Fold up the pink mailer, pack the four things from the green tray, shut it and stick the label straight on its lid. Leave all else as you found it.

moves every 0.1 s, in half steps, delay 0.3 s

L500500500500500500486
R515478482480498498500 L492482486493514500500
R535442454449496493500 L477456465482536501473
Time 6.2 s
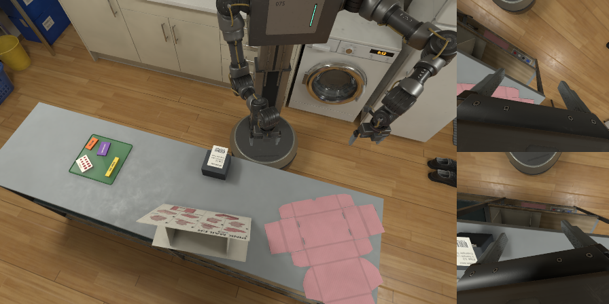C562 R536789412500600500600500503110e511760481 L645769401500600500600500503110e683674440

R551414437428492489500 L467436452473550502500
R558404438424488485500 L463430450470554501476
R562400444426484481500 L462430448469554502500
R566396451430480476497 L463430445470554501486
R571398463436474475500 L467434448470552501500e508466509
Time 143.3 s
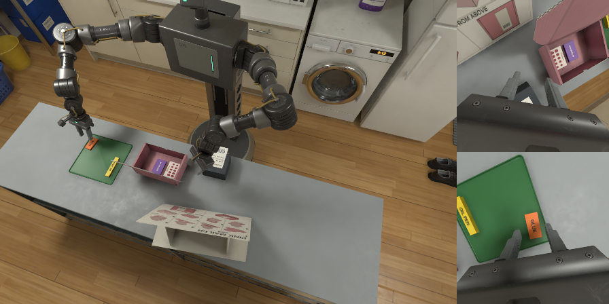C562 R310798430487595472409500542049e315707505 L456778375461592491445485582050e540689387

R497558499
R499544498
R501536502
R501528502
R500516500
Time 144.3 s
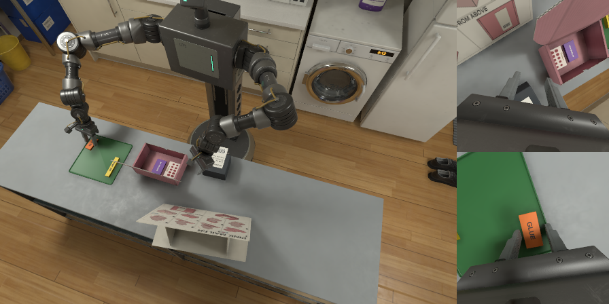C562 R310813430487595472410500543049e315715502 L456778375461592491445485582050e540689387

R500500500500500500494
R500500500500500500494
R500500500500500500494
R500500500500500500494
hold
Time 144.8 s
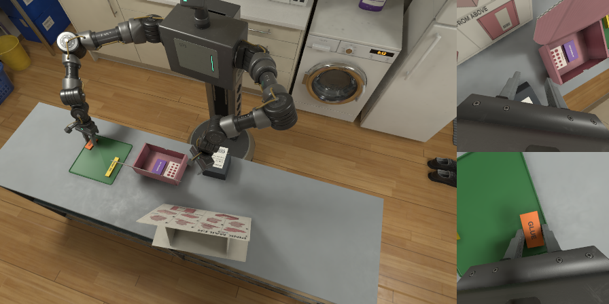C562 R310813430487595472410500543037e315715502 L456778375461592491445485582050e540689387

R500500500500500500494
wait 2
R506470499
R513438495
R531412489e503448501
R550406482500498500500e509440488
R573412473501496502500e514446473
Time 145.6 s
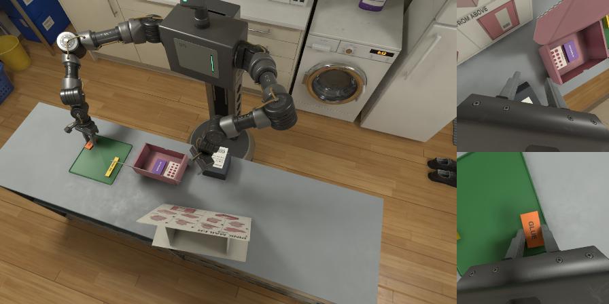C562 R310811430487595472410500543034e315714503 L456778375461592491445485582050e540690387

R590432468e519458458
R610460458502496499500e528470437
R622486455502496499500e536484420
R629498454500496500500e546488410
R629500454500496500500
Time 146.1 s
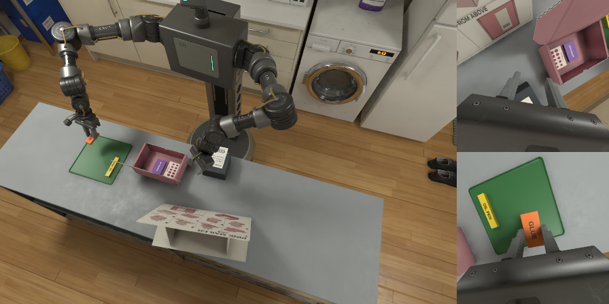C562 R324789425487595471409500542034e318701499 L456778375461592491445485582050e540689387

R629498454499496498500
R629500454500496500500
R629500454500494500500e583496404
R629500454e589494410
R630498453499496498500e596498415
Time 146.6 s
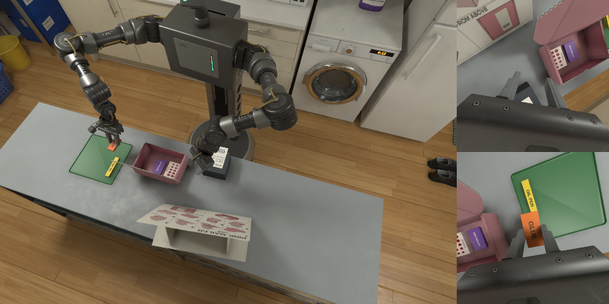C562 R357787412488595471408500538034e330698476 L456778375461592491445485582050e540689387

R630498453499496498500e600502422
R627500455500494500500e605502431
R628500457e609506438
R625506456500496500500e612510445
R615516460499496498500e610516454
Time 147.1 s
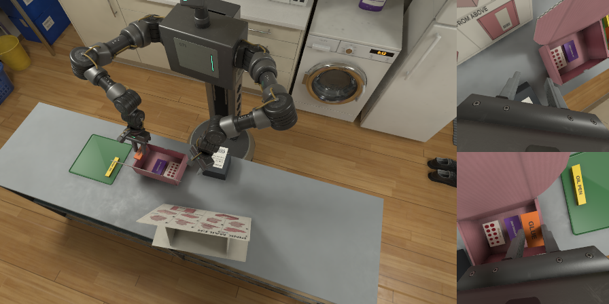C562 R391787400489595471406500535034e354697453 L456778375461592491445485582050e540689387

R580546471e580536467
R538574487e537558480
R510582497
R497570499
R496550500
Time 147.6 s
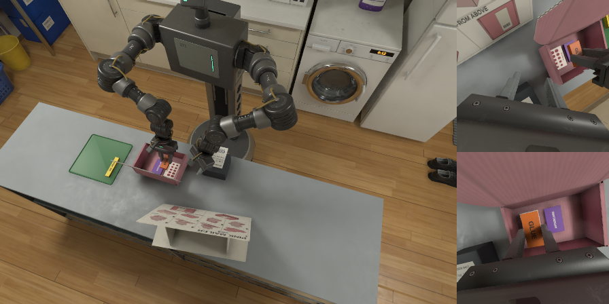C562 R421792390490595471405500532034e381701440 L457778375461592491445485582050e540689387

R499534503
R501518502
hold
hold
hold
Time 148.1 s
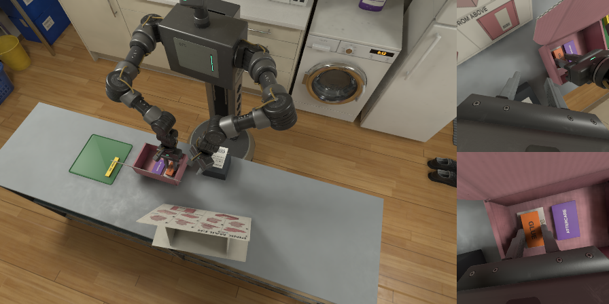C562 R422808389491595471405501532034e383714438 L456778375461592492445485582050e540689386

R498500501501500502510
R500500500501500502509
hold
hold
R498486501
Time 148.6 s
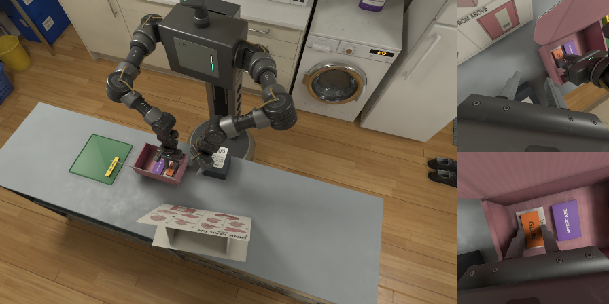C562 R422809389491595471405500532034e383714438 L456778375461592491445485582050e540689386

R498464501
R498438501
R498416501
R478414511
R442434523500500500500
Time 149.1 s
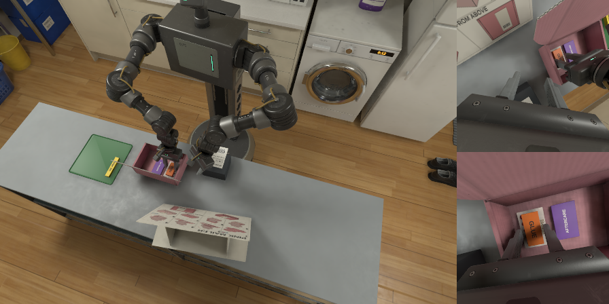C562 R422806389490595471405500532043e383712438 L456778375461592492445485582050e540689386

R408458536e410462540
R388482543e397474549
R381498547500500500497e394488556
R381500547e396492564
R381502550502498499497
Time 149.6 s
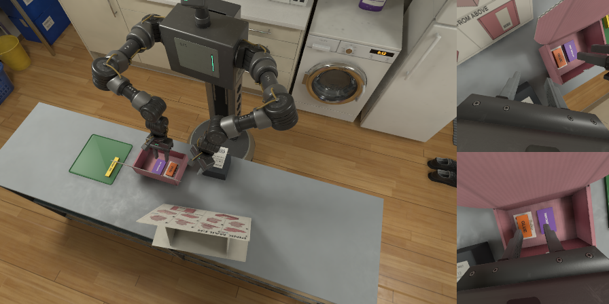C562 R412788393490595470405500531043e371699444 L457778375461592492445484582050e540689387

R381500547
R383500525
R389500485
R396506450
R406514432501500502497
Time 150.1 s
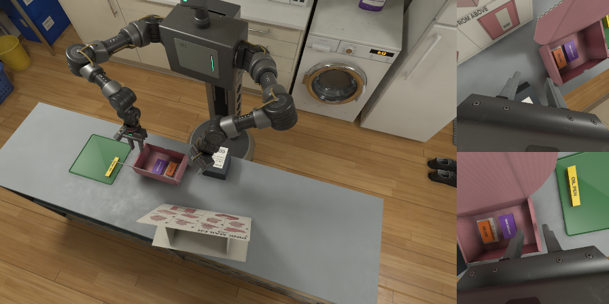C562 R381787406491595471405501531039e343697461 L457778375461592491445485582050e540689387

R414528444
R423542471e494526501
R439546495
R462540502
R484526500
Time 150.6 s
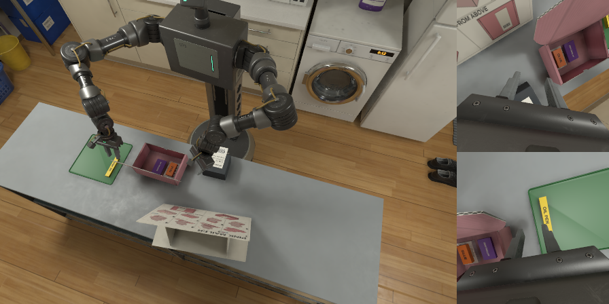C562 R354790396491595471405500530036e336702467 L457778375461592491445485582050e540689387

R497512499498500501500
hold
hold
hold
R500528500
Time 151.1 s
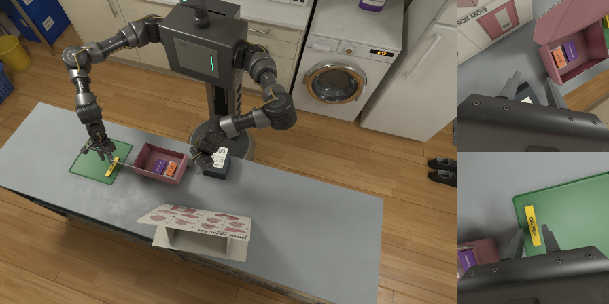C562 R345799395491595471405500530036e335707468 L456778375461592491445485582050e540689387

R502554499
R503562501
R503546498
R500536500
R501528502
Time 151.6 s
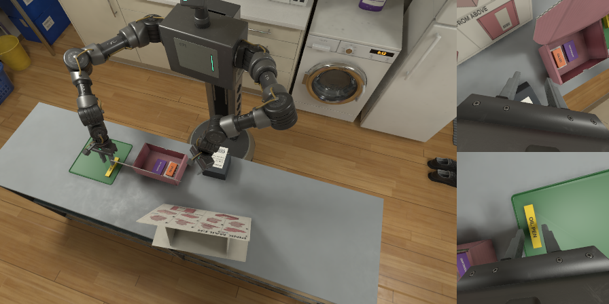C562 R345804395491595471405500531036e335711468 L456778375461592491445485582050e540689387

hold
R500506500
hold
R500500500500500500494
hold
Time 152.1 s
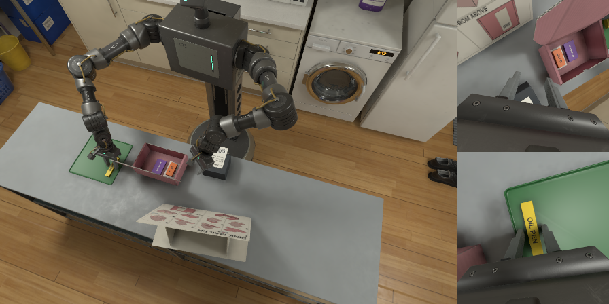C562 R345813395491595471405500530036e336717466 L456778375461592491445485582050e540689387

hold
R500500500500500500494
hold
R500500500500500500494
hold
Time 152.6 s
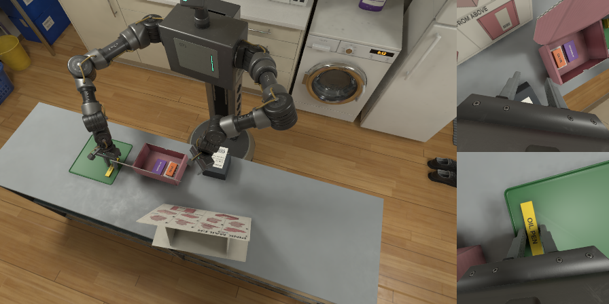C562 R345813395491595471405500530030e336717466 L456778375461592491445485582050e540689387

R501498502500500500494
hold
R500500500500500500494
hold
R500500500
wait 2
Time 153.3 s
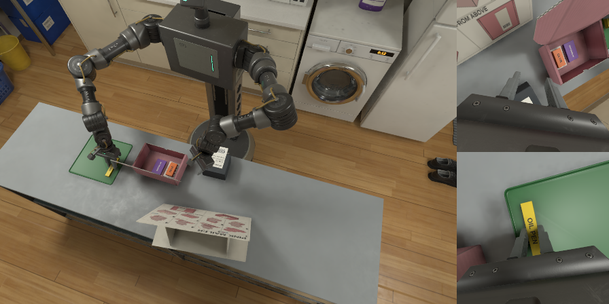C562 R345813395491595471405500530021e336717466 L456778375461592491445485582050e540689387

R503470501
R504440500
R513414502
R521404508e497432511
R535408528
R545426552
R559458576
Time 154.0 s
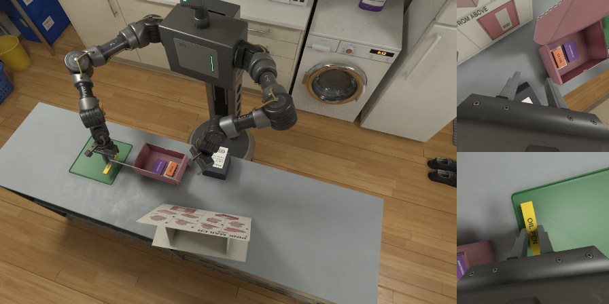C562 R346803395491595470405500530021e335710468 L456778375461592492445485582050e540689387

R573486580
R593500540e524488474
R613500487e561488431
R624502454e584492413
R620506448
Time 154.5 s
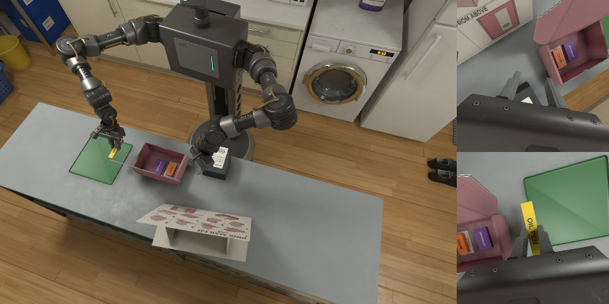C562 R360787409490595470405500531021e332699474 L456778375461592491445485582050e540689387

R594530458500502500500
R563556472
R531578489
R510584497
R500578500
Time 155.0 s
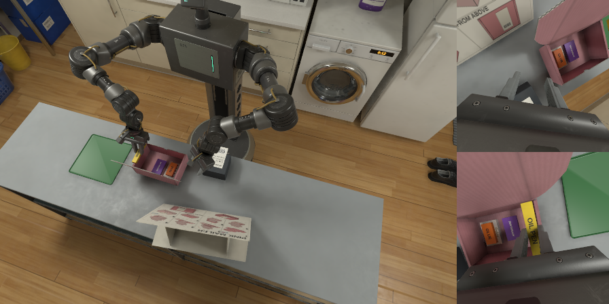C562 R388789400490595471405499531021e351699455 L457778375461592492445484582050e540689387

R498564501
R501544502
R501530502
R500516500
hold
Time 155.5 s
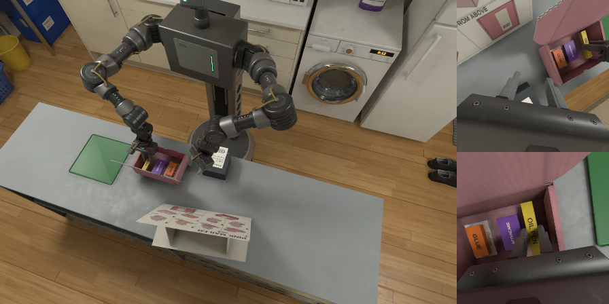C562 R392809399490595471405500531021e355713450 L456778375461592491445485582050e540689387

hold
hold
R498498501500500500510 L493482500498520501500
R498496501500500500509 L483464499496540500500
R500476500 L479454496494548501500
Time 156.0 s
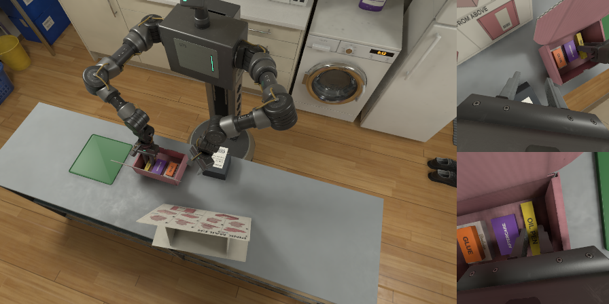C562 R392813399490595471405500531021e356717450 L456778375461592491445485582050e540689387

R501452502e500462500 L477454497492548502500
R500426500e498442504 L478458490493548504500
R500408500500498500500e493430511 L475464482495550503500
R493400500499490498500e483428522 L470476464495548503500
R484402500499480498506 L463486450494548501500
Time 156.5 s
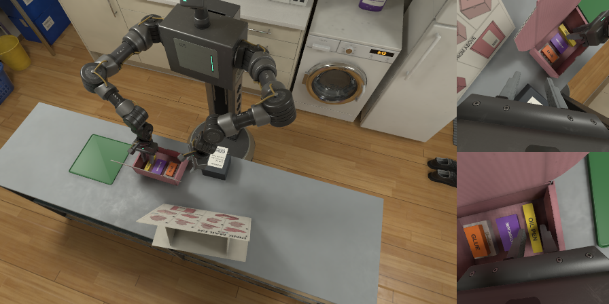C562 R392807399490595471405500531030e355713450 L452769374459591501478488597050e539685388

R473418497499466498500 L461494437494546501500
R467438499498454497508 L462498436494544501500
R465450500497450495500 L476500456495528503500
R467456499497450495504
R469456499498450497500
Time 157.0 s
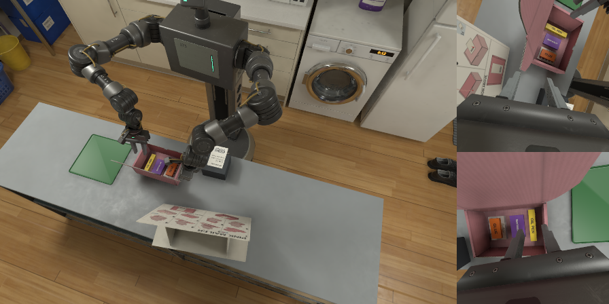C562 R388783399497595468401501513040e349696457 L444764362461591515521493598050e526683388

R470454501496448498503
R468456500496448498500
R464460498497450495500
R463468492497450495500e491482519
R465474484497448495503
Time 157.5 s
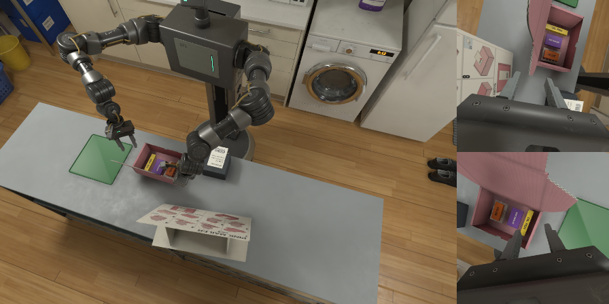C562 R380771399515594468406504467047e338691469 L442764359461590517529495596050e519684388

R470482473496450498500
R471490466496450498500
R468498461498448497500
R467502459498450497500
R468502458496450498500
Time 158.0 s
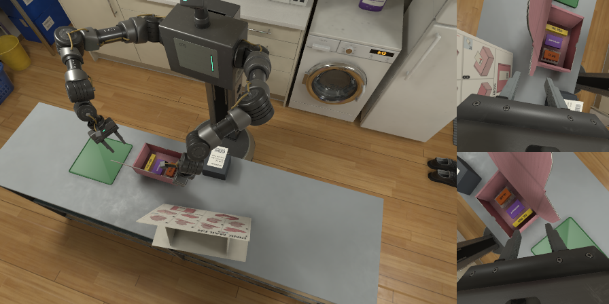C562 R371764395531592477430506429050e336687473 L442764359461591516529495596050e519684387

R470500462496452498500
R483498475497470499500
R494498490 L500500500
R498500501500498500500
hold
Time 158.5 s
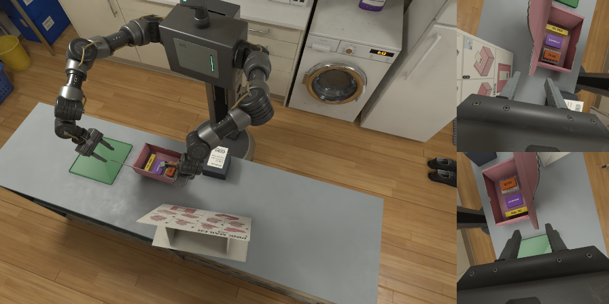C562 R362764385542591491468506406050e351689458 L441764359461591516529495596050e519684387

hold
R511518498500502500490 L492520502500500500490
R520538498500502500480 L483540507500500500480
R520548498 L477548509
R517544497499502498479 L477544509500502500463
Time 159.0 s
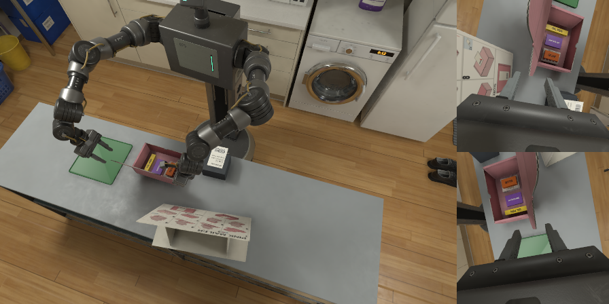C562 R362764384542591492470505405050e354690455 L441764359461591516529495596050e519684387

R512528500 L485528506
L495510503500500500500
hold
R502498503499500503496 L504498502500500500496
R503498510 L504496511
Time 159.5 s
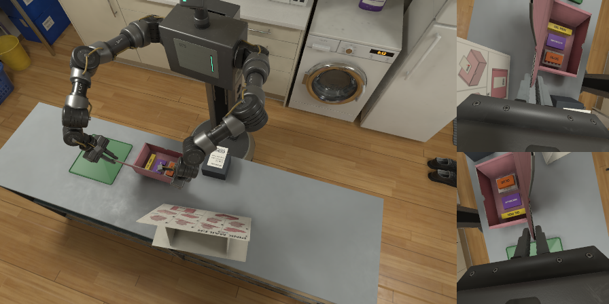C562 R366774384542590491468506405012e352695455 L436774361461591517530495595012e514690386

R505496520500500500495 L507496519500500500493
R508496525 L508494525
R508498525499502503500 L508496525496498498500
R509500527494506517500 L508500525484496489500
R510502529488512535500 L509504527471490478500e476452519
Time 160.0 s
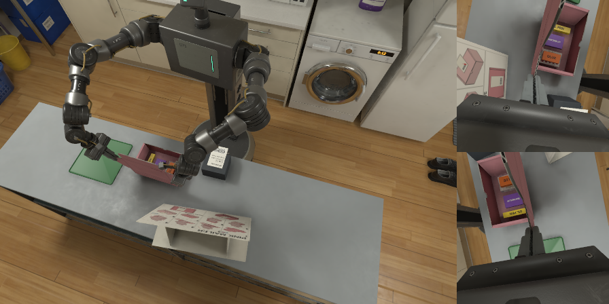C562 R368773387542591491468505405002e350694457 L438773363461591517530495595002e516689386

R509504532489520544500 L508504533467484471500
R510504529493524544500 L507504531469476467500
R512506523498528540500 L504506526473472467500
R514508520501532537500 L503508524480468470500
R517506518501540521500 L499506522488462484500
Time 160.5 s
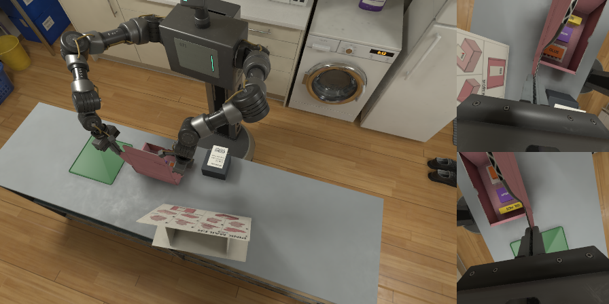C562 R370774394518597481458490410003e343687465 L440774371474597496521510597002e515681389

R520504514499546503500 L494504522496456498500
R521504511498548492500 L492504521501452506500
R521504508498546492500 L490504522502452508500
R521504508498546492500 L489504521503452510500
R521502508497546490500 L489502521503454510500
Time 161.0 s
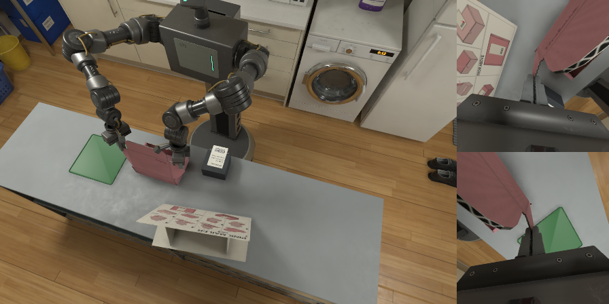C562 R372775399494598480432481429002e348683462 L441775376493598480489519598002e500677394

R523502507498548489500 L486502520503452510500e485504502
R524502505498548489500 L485502518503452510500
R524504505498548489500 L484502516503452510500
R524504505497548490500 L484504516503454510500
R523502503497546490500e509502492 L485502514503454510500
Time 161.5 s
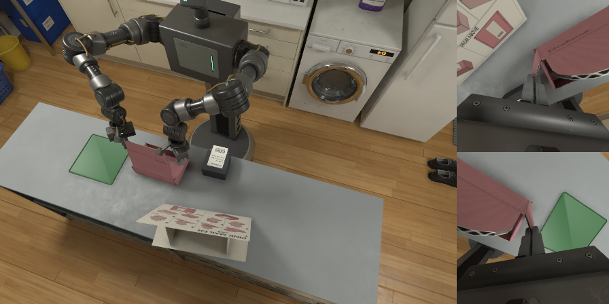C562 R376776402494598480407487464002e347686462 L440776381493598480447514584002e499679393

R523502500497548490500 L485502514503452510500
R522502498497548490500 L484502512503452510500
R521502499496548489500 L484502512502452511500
R521504499494546490500 L484502512500452512500
R519506500490544492500 L485506514495456512500
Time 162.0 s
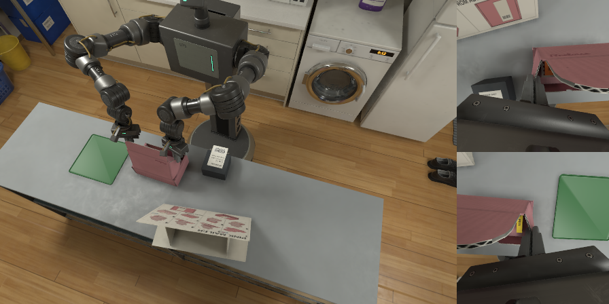C562 R382776402493598480400494507002e349687460 L436776384493598480416505554002e496681393

R516516511477530500500 L494516517480470514500
R512526523463512508500 L504526523465488516500e469504511
R508534530457502514500 L510532529457498514500e449504521
R506536529457500514500 L510534529456500512500e422504537
R504538526458498516500 L509538523454502513500e394510556
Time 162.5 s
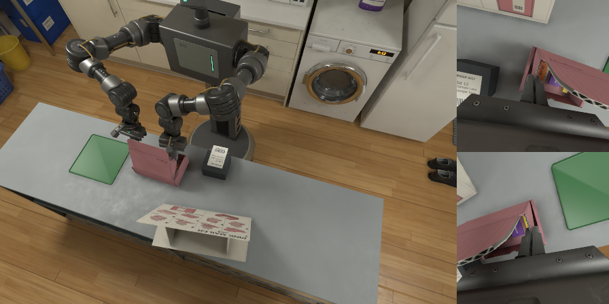C562 R386779403489594469408503540002e349690458 L433779388490595469403497523002e491684393

R503536521461496516500e544528460 L510536517458504511500e383524569
R503524512476496510500e540512469 L506520510472502507500e421524547
L505508504e467514519
R501502502
hold
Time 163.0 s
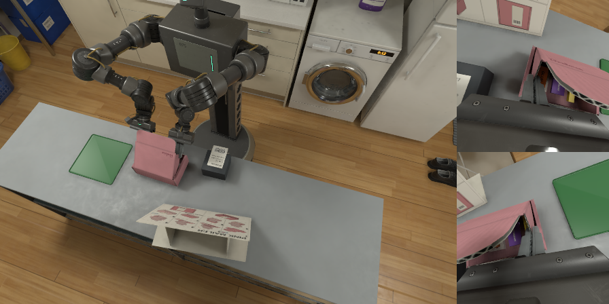C562 R388787410479574436407505537002e353698454 L435788394479575437404496527002e471687404

R500502500502502499516
hold
R499500503
L500498500
R501496502
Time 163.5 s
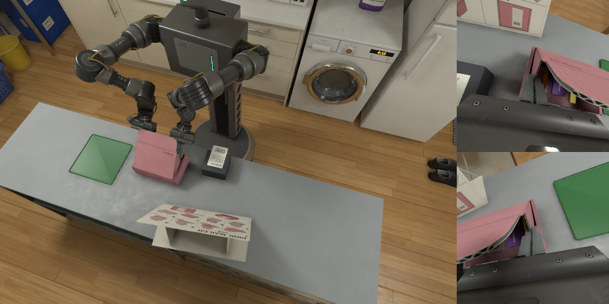C562 R388788410478573435407504536002e356698452 L435788394478574436404496527002e467689406

R506482515e517468497
R510466529501500497500e531440498
R507458535502502487500e493440523
R502460534505504474503
R490470527509508460500
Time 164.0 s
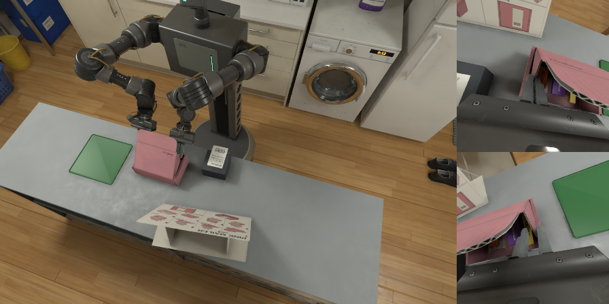C562 R389786412479573436407505537018e357696452 L435788394479573436404495527002e467689406

R482480517510510450504
R478480511510510443500
R482478508510508443500
R485476509509508444500
R486476511510510443504
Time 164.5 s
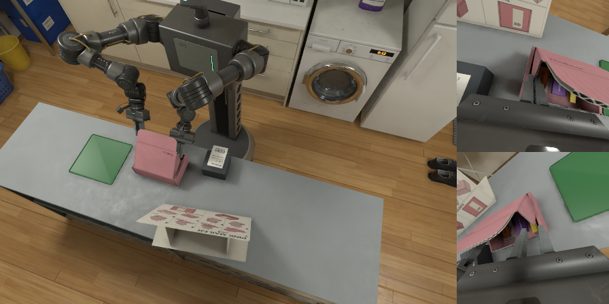C562 R387777419499581441415530544022e339689468 L435788394479573435404496527002e466689407

R483474510510510443500e450536604
R483474507510510443500
R491474505510510443500
R502474503510510443500
R512474500509510444500
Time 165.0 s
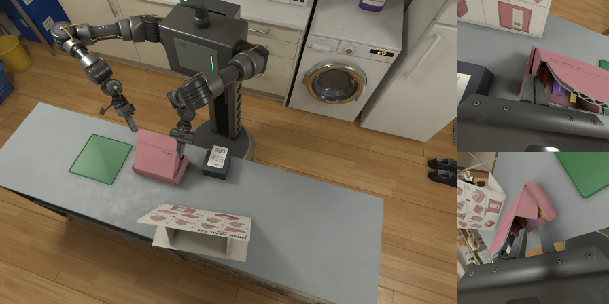C562 R383771421534578447444562555026e318701499 L435788394479573435404496527002e466689407

R515474498510510446503
R518474499511510444500
R518472499510510443504
R517474497509510444500
R519476496509510448500e498532513
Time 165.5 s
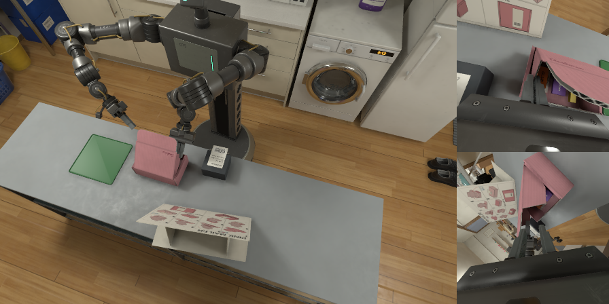C562 R385764422564557449485575565026e313711513 L435788394479573435404496527002e466689407

R531488486507508461500e503530489
R545500474505504476500e507530465
R552510467502502487500e512526449
R548514467500500496470
R530510480
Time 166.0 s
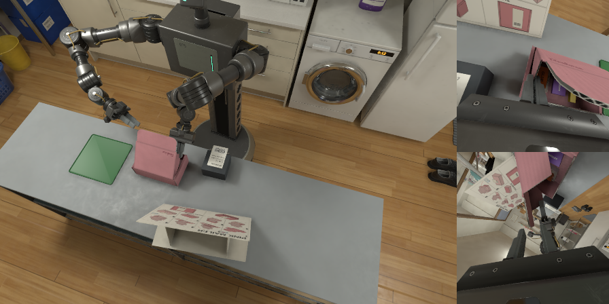C562 R391759420579530446522568570030e312720516 L435788394479573435404496527002e467689407

R512504493
hold
hold
hold
hold
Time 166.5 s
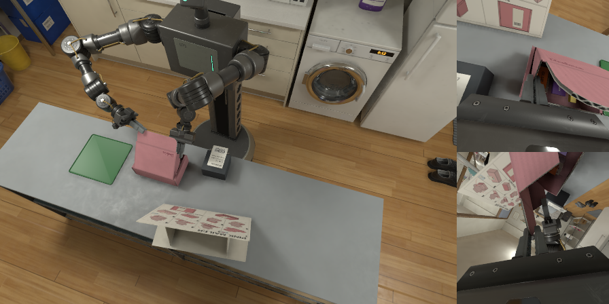C562 R399761414580527446524567570003e315724506 L435788394479573435404496527002e467689407

hold
hold
L500498500500500500516
hold
hold
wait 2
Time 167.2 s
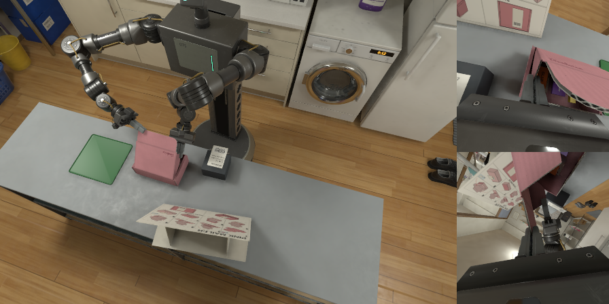C562 R399761414580528446524567570002e315724506 L435788394479573435404496527002e467689406

hold
L502490508e490482518
L507472524e480456537
L522460526503504501507e503446524
L544460507507508500500e551446484
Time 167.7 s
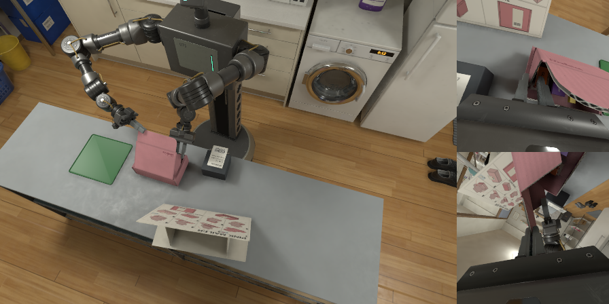C562 R399761414580528446524567570002e315724506 L435788394479573436404495527018e467689406

L560468476513512499518
L569478448518516499500
L550486428525516499516
L507488414531512498500
L469486409536508497518
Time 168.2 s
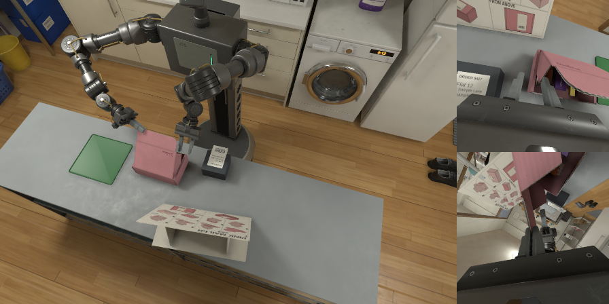C562 R399761415580528446524567570002e315724507 L445779395475577442406494533036e475677406

L446482409536506497500e562520482
L428490426532504495510e492516495
L411504455524502493500e429520505
L395518481517500490506
L389526496513498490500
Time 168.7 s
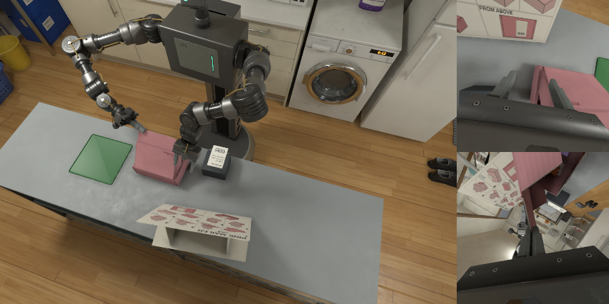C562 R399761414580528446524567570002e315724507 L442775373473591468408486537074e514681389

L388528503510498489507
L391528504510498489500
L400538512508498490500
L414554528
L435564536501498497500
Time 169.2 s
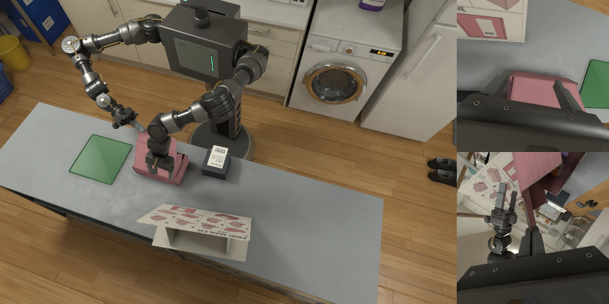C562 R399761414580527446524567570002e315724506 L415780369481597482407489535089e487688394

L456566535
L476560526
L492550518
L502532511
L503516505
